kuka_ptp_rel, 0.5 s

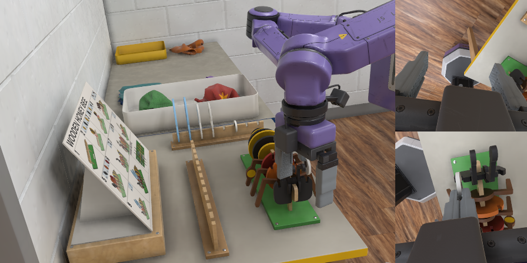R joints 103 49 76 127 -62 -85 30, 395 -98 176, 5 17 -98, 95 -32 0, 5. L joints 137 6 26 72 1 -84 48, 590 140 288, 0 0 -100, 0 -100 0, 94. Torso joints 714. Base. Camera 982 625 688, -36 -83 -42, -90 43 -10

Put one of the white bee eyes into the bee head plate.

R: PTP_REL {A1 -0.52, A2 0.02, A3 -0.44, A4 -0.12, A5 -0.97, A6 0.62, A7 -0.32}
R: GRIP(0.5)
L: PTP_REL {A1 0.02, A2 -0.05, A3 0.02, A4 0.00, A5 0.02, A6 -0.02, A7 0.05}
